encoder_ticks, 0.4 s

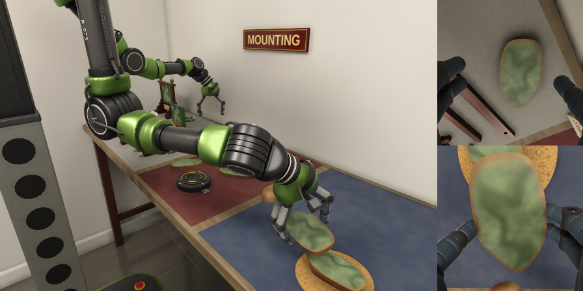R joints 69 -6 99 -132 59 -63, 327 -586 90, 27 -10 -96, -90 32 -29, 65, tips 0 -41 145, 12 41 147, -12 42 147. L joints 11 30 56 33 -61 122, 687 278 88, 0 0 -100, 79 -61 0, 92, tips 0 55 145, 12 -54 147, -12 -54 147. Torso joints 789. Base. Camera -98 -883 480, 53 76 -38, 81 -59 -4
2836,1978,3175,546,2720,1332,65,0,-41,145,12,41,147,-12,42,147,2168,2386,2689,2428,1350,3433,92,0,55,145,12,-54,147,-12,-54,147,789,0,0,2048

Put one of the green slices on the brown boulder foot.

2882,2091,3120,388,2906,1368,51,0,-17,141,12,22,144,-12,22,144,2168,2386,2689,2428,1350,3433,92,0,56,145,12,-54,147,-12,-54,147,789,0,0,2048
